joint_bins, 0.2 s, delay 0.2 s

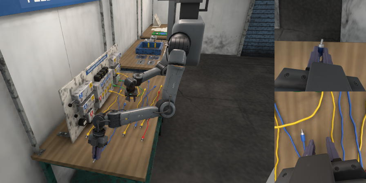R joints 18 -4 -56 81 -7 -111 143, 373 28 74, 5 -37 -93, -99 -13 0, 33. L joints 2 25 22 80 -15 -79 73, 424 624 68, 6 39 -92, 99 -15 0, 14. Torso joints 592. Base. Camera 37 1250 871, 20 -85 -49, -97 -22 -2

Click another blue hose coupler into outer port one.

128 128 128 128 128 128 128 90 128 128 128 128 128 128 128 1 128 128 128 128
